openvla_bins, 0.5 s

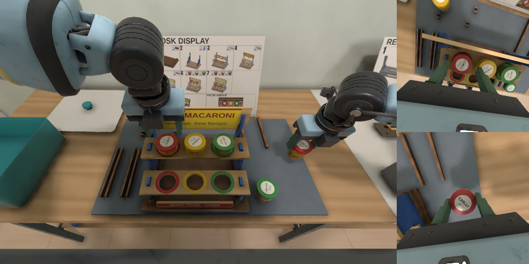R 301 37 503, 0 49 87, 100 0 0, 55. L -83 -6 421, 0 49 87, 100 -1 1, 64. Base. Head 0 50. Camera 519, 0 -64 -77

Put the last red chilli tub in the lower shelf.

67 98 68 128 128 128 106 108 65 102 129 138 139 172 128 128 128 128 128
